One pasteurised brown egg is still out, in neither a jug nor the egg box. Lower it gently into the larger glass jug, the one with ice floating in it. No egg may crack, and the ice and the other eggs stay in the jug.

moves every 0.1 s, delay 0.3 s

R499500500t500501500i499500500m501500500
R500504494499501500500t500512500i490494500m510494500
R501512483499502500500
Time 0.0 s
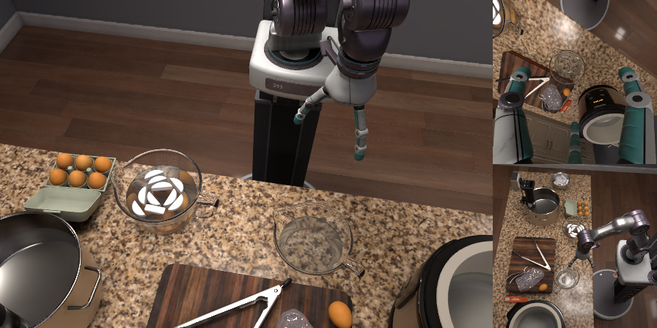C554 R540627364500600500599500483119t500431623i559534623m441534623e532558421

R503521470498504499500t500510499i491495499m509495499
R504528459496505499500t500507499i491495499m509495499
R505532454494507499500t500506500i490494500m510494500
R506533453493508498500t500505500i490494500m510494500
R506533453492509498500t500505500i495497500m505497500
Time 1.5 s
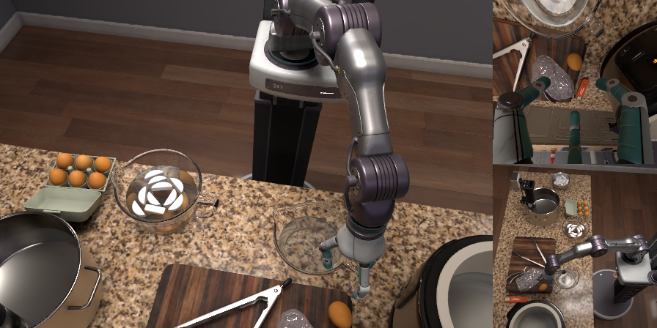C554 R547674312503597476587485452070t500457623i535520623m465520623e538598380

R499526497
R499514499
hold
R499501501
hold
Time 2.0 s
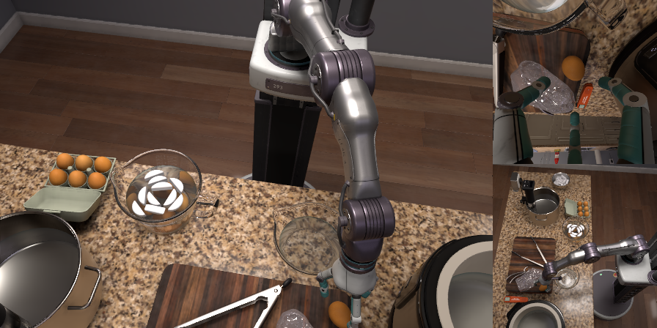C554 R548691308503596473585483451072t500457623i536521624m464521624e539611376

hold
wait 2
R498498502
R498498503
hold
hold
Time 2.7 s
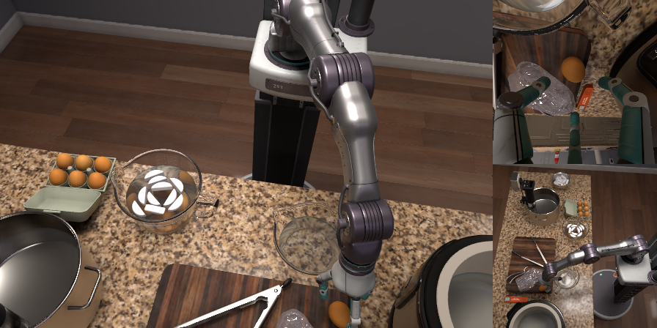C554 R548691308503596473585483451072t500457623i536521624m464521624e539612375

R498501501
R498509501
R499519500
R499525500501501500500
R499526500
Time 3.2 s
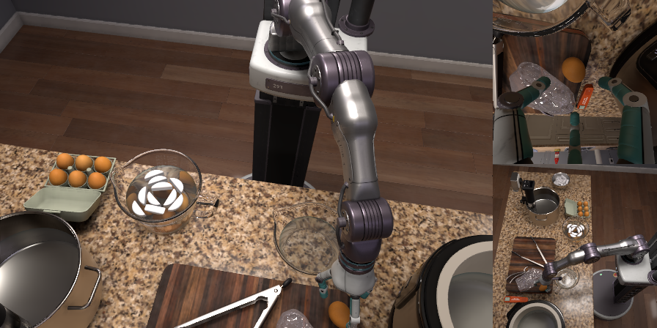C554 R547691308503596473585483451072t500457623i536521624m464521624e538612375

R499523499501500500500
R499519499
R499514500
R499509500
R499504501
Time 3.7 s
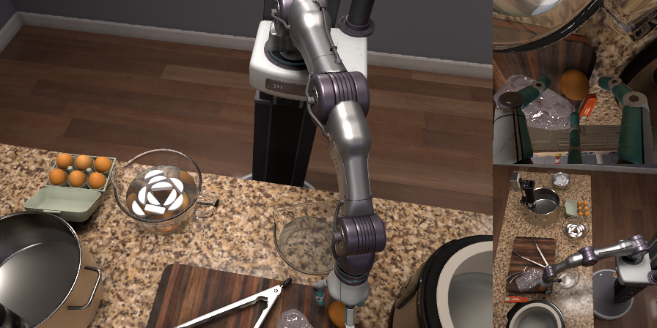C554 R548702307503597475585484450072t500457623i536521624m463521624e539622374

hold
hold
Rt500505500i496498500m504498500
hold
Rt500505500i496498500m504498500
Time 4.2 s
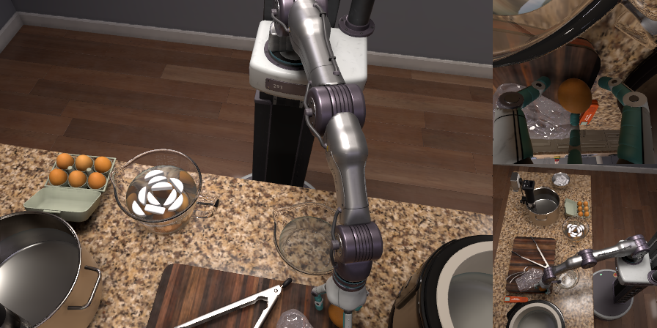C554 R548707307503597475585484450072t500457623i536521624m463521624e539627374

Rt500505500i496497500m504497500
Rt500505500i495497500m505497500
Rt500505500
Rt500505500i495497500m505497500
Rt500505500i495497500m505497500
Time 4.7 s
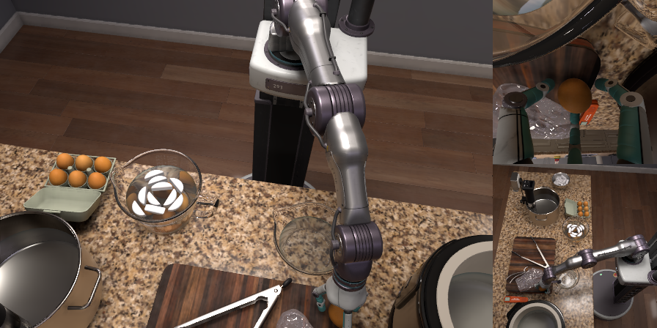C554 R548707307503597475585484450058t500465623i531518624m469518624e539627374

Rt500505500i495497500m505497500
Rt500505500i495497500m505497500
Rt500505500i495497500m505497500
Rt500502499i496498498m504498498
Rt500506498i492495497m508495497
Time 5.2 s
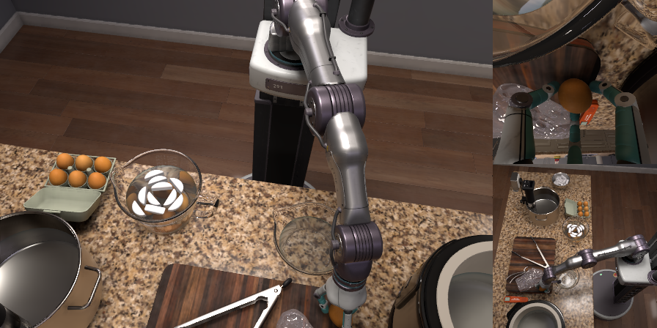C554 R548707307503597475585484450044t500471623i525514624m475514624e539627374

Rt500509497i488493495m512493495
Rt500510497i487493495m512493495
hold
hold
R498489502
R498477504
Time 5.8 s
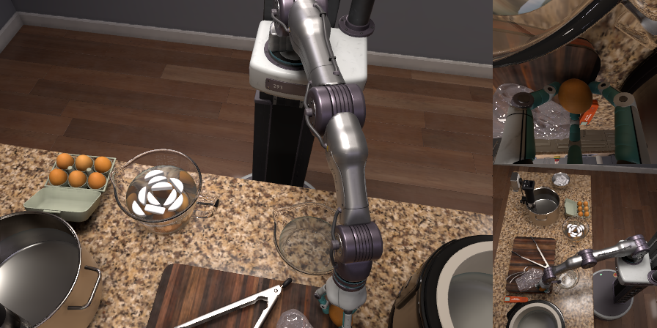C554 R548707307503597475585484450041t500473623i524514623m477513623e539627374

R497462506
R495453509500501500500
R489447513501502500500
R483448518502503500500
R473454523503505500500
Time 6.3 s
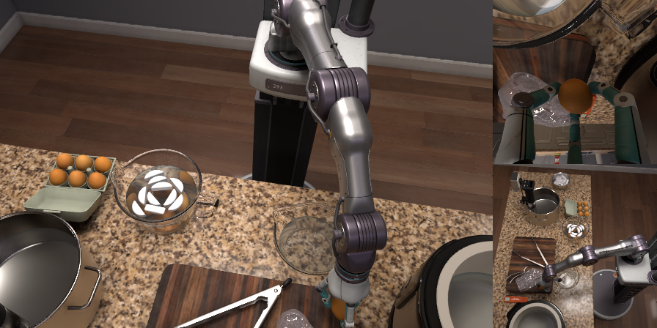C554 R547694308503597474585484450041t500473623i524514623m477513623e538613375

R465462527504507500500
R458473530504509500500
R454483532505510500500
R451492533505511500500
R449497533505512500500
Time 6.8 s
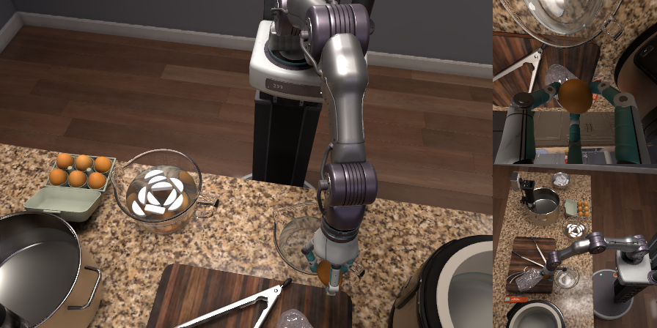C554 R534674319501598478580486441041t500473623i524514623m477513623e531590383

R449499533505512499500
R449500533505513499500
R449500533505514499500
R448500533505514499500
R449500533505515498500
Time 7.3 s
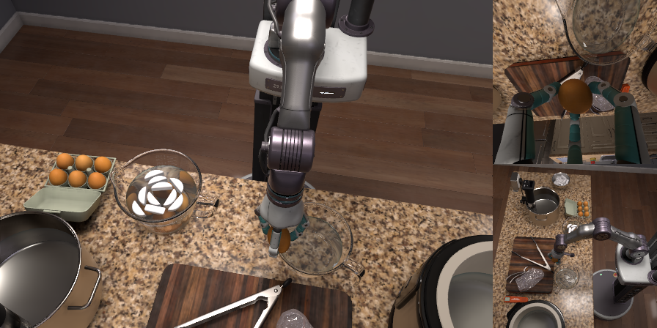C554 R513671333498599485568490428041t500473623i524514623m477513623e522582389

R449500533505515498500
R449500533505516498500
R449500533504516498500
R449500533503516498500
R449500533503516498500
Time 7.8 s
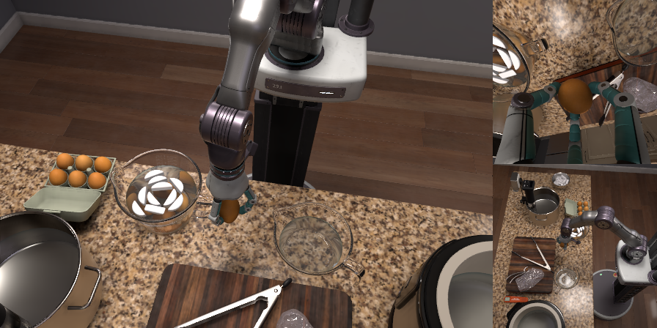C554 R486672351497600494546496411041t500473623i524514623m477513623e506579396

R450502532503516498500
R451506532502516498500
R456518529501514499500
R463529524500512500500
R476537516500508500500
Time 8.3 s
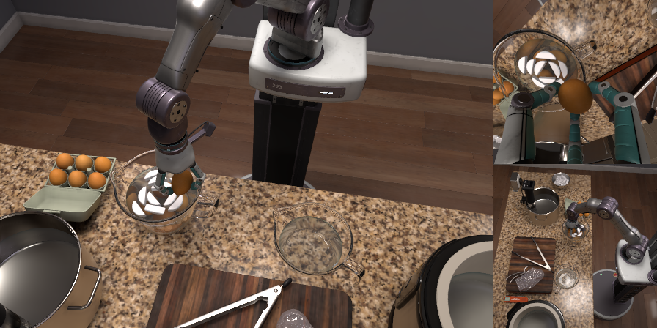C554 R462673367500600500520500402041t500473623i524514623m477513623e492581403

R487538508
R495531503500502500500
R498522501
R500511501
hold
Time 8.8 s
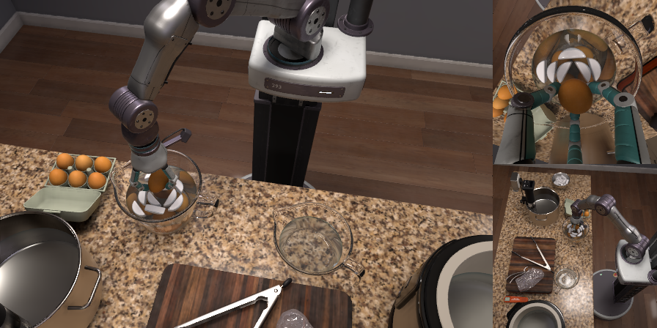C554 R450689374501600501508501400041t500473623i524514623m477513623e481592402

Ri488492495m511494496
Ri488492495m511494496
Ri488492496m511494497
Ri488492496m511494497
Ri488492495m511494496
R501500500i488491495
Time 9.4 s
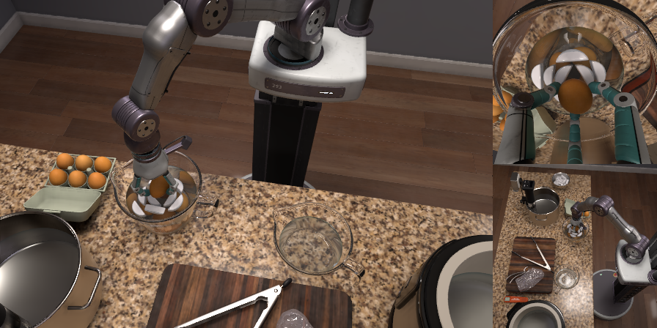C554 R450692374500600500507500400041t500473623i524514623m477513623e481594402

Ri488491495
Ri488491495m511494496
Ri488491495m511494496
Ri488491495m511494496
Ri488491496m511494496
R501501501i488491496m511494496
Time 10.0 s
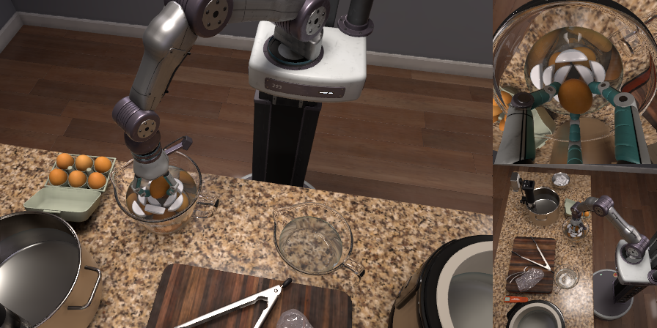C554 R451692374500600500507500400041t500473623i524514623m477513623e481594402

R500503501i488491495m511494496
R500505501i488491495m511495496
R500505501i488491495m511495496
R500505501i488491495m511495496
R500505501i488491495m512495496
R500505501i488491495m512495496
R500505501i488491495m512495496
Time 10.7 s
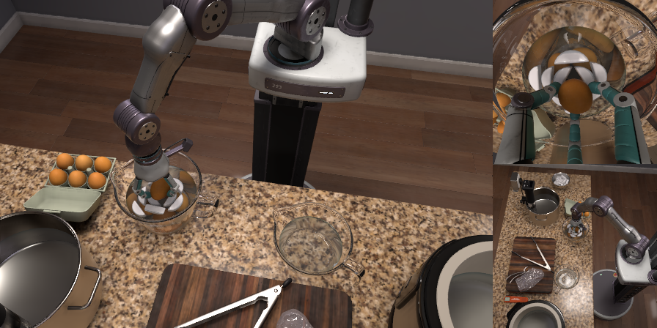C554 R451694374501600501507500400041t500473623i524514623m477513623e480595401

R500505502i489491495m511495496
R500505502i489491495m511495496
R500505501i489491496m511495496
R500505501i489491496m511495496
R500505501i489491496m511495496
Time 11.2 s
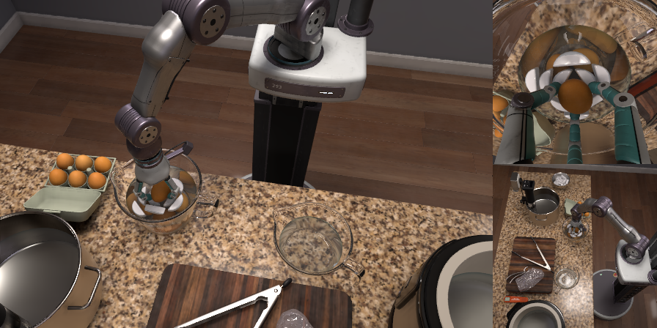C554 R450697374500600501507500400041t500473623i524514623m477513623e479597401

R500505501i488491495m511495496
R500505500t500510497m513493495
R500505501
R500505501
R500505501
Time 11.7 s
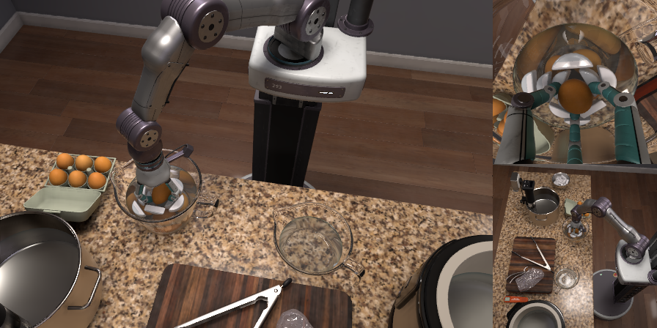C554 R450700374500600500507500400041t500473623i524514623m477513623e479599400

R500505501
R500505501
R500505501
R500505500
R501506500
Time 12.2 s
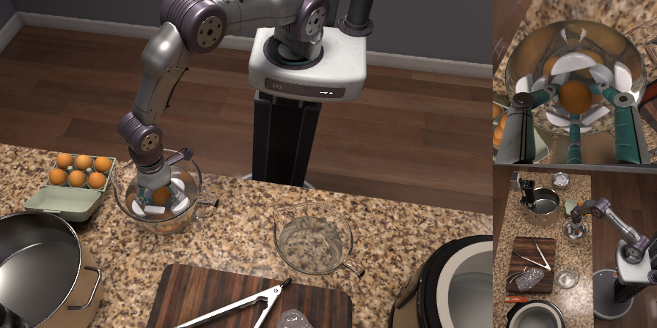C554 R450703374501600501507501400040t500473623i524514623m477513623e478602400

R501506500
R500499501
hold
hold
hold
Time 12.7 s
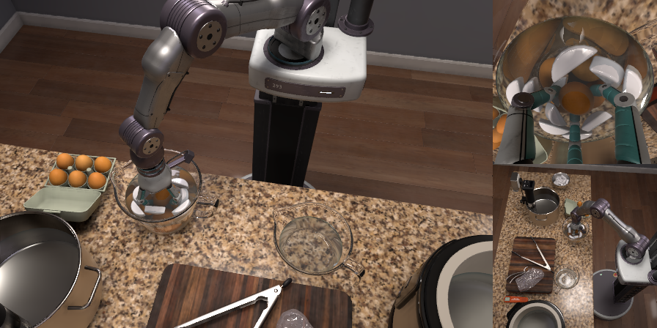C554 R450705374501600501507501400040t500474623i524514623m477513623e478603399

hold
hold
hold
hold
hold
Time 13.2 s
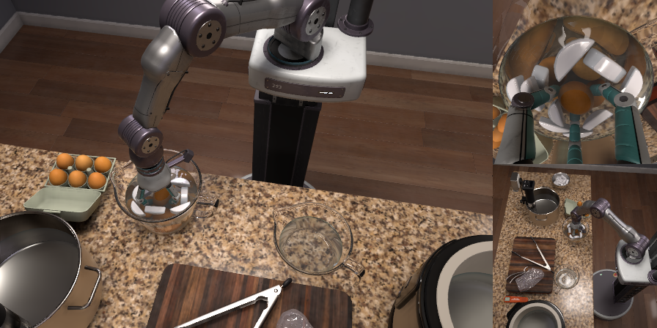C554 R450704374500600500507500400040t500474623i524514623m477513623e478603400

hold
hold
hold
hold
hold
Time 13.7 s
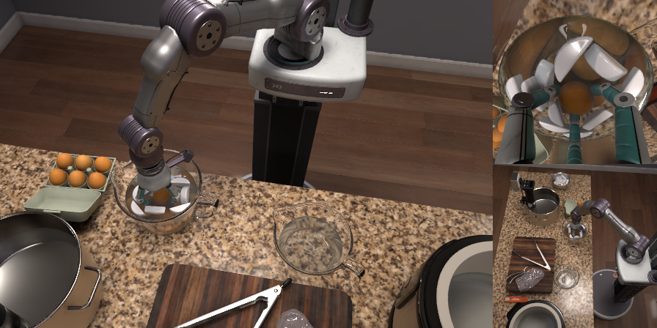C554 R450704374500600500507500400040t500474623i524514623m477513623e478603400

hold
hold
hold
hold
hold
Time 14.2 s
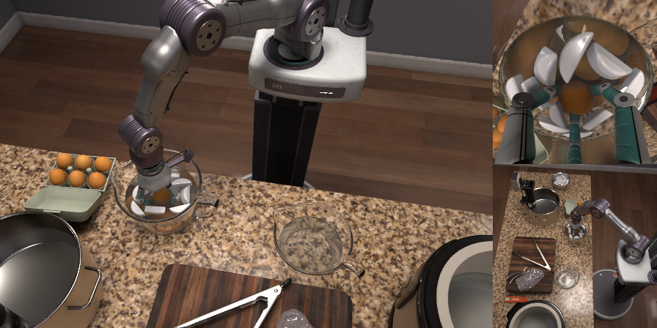C554 R450704374500600500507500400040t500474623i524514623m477513623e478603400

hold
hold
hold
hold
hold
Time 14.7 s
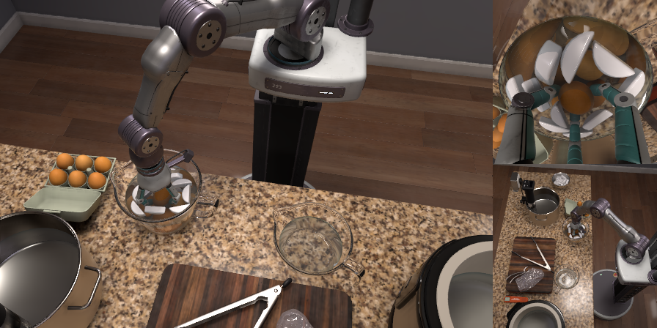C554 R450704374500600500507500400040t500474623i524514623m477513623e478603400

hold
hold
hold
hold
hold
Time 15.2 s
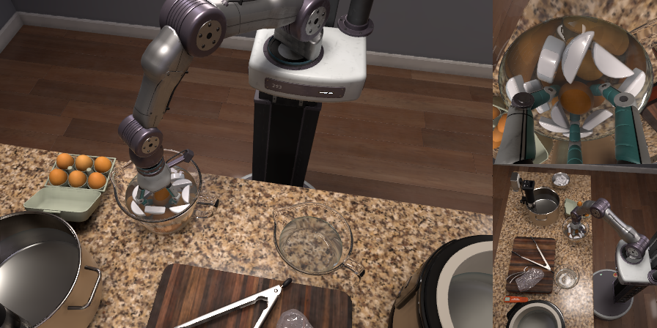C554 R450704374500600500507500400040t500474623i524514623m477513623e478603400

hold
hold
hold
hold
hold
